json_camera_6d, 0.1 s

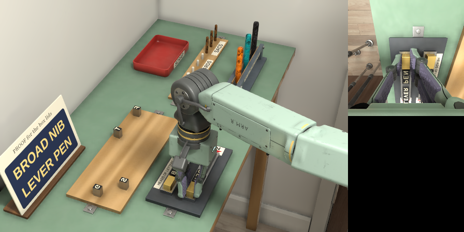R 36 148 1178, -1 79 62, -92 -25 30, 16. Base. Camera 1685, 1 -79 -62
{"arm": {"position": [0.036, 0.148, 1.178], "rotation": [-0.387, 0.566, -0.729, -0.922, -0.249, 0.296], "gripper": 0.016}, "base": [0.000, 0.000, 0.000]}

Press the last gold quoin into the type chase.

{"arm": {"position": [0.036, 0.154, 1.184], "rotation": [-0.386, 0.567, -0.728, -0.922, -0.249, 0.296], "gripper": 0.009}, "base": [0.000, 0.000, 0.000]}
